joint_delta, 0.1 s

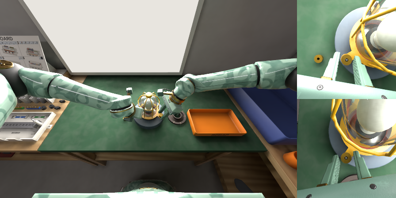R joints 107 32 -122 103 -82 49 -61, 452 -73 69, -10 42 -90, 97 25 1, 30. L joints 100 27 -115 121 -153 80 69, 454 70 70, 42 -11 -90, -27 -96 -1, 29. Torso joints 294. Base. Head 0 49. Camera 162 -1 527, 66 0 -75, 0 -100 0

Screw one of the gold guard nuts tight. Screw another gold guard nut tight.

R497496506492509517455500 L498492503496496520520500 B500500500
